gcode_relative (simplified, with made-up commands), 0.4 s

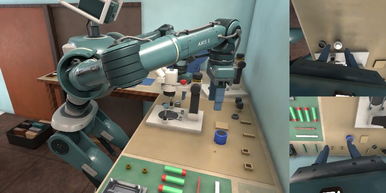R 483 -275 200, 0 0 -100, -3 100 0, 58. L 395 60 65, 0 0 -100, 88 -47 0, 46. Base. Camera 325 -852 472, -9 91 -41, 100 10 -1

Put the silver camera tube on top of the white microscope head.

T1 G91 G1 X1.2 Y-5.1 Z-5.6 A0.2 B0.1 C0.7 S57.7
